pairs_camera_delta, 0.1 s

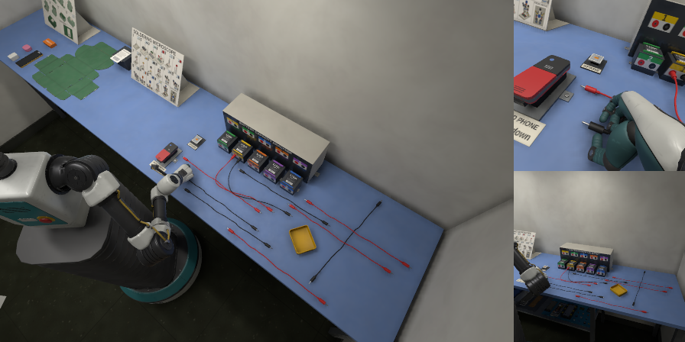R -384 19 1384, -30 24 92, 60 -70 37, 10, tips 17 29 107, 18 66 108, 6 43 74, -10 40 66, -21 39 59. Base. Camera 1207, -3 -49 -87

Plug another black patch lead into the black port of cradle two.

position x=+0 y=+1 z=+2 rotation rx=+0.0 ry=-0.1 rz=+0.0 grip=+1 thumb thumb_x=+0 thumb_y=+0 thumb_z=+0 index index_x=-1 index_y=+1 index_z=+0 middle middle_x=+0 middle_y=+0 middle_z=+0 ring ring_x=+0 ring_y=+0 ring_z=+0 little little_x=+0 little_y=+0 little_z=+0 | base forward=+0 left=+0 turn_left=+0.0
